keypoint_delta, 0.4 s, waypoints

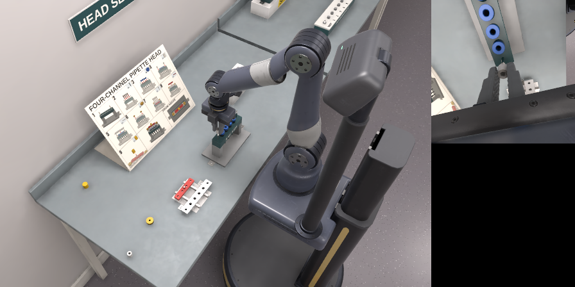R 15 1097 905, 0 100 0, 84 0 -55, 15. Base. Camera 1262, 0 79 61, 100 -1 0

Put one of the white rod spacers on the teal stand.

R499525499504499498496499503 B500500500
